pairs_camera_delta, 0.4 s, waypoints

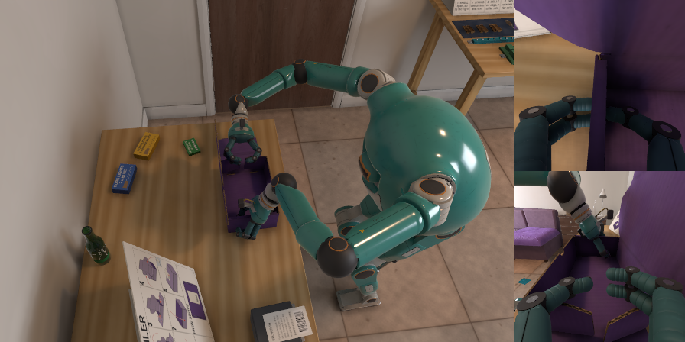R -44 -25 1401, 10 91 -40, -98 3 -18, 16, tips 0 -16 129, 12 16 130, -12 16 130. L -57 183 1325, -58 61 54, -16 -74 66, 11, tips 0 15 128, 12 -13 129, -12 -13 129. Base. Camera 1172, 3 -62 -79

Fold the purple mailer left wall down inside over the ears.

R: position x=+1 y=+4 z=+5 rotation rx=-0.3 ry=+0.0 rz=-0.2 grip=+1 thumb thumb_x=+0 thumb_y=+0 thumb_z=+0 index index_x=+0 index_y=+0 index_z=+0 middle middle_x=+0 middle_y=+0 middle_z=+0 | L: position x=+0 y=+9 z=+9 rotation rx=-0.6 ry=-0.8 rz=+0.6 grip=+22 thumb thumb_x=+0 thumb_y=+12 thumb_z=+3 index index_x=+0 index_y=-12 index_z=+1 middle middle_x=+0 middle_y=-12 middle_z=+1 | base forward=+0 left=+0 turn_left=+0.0
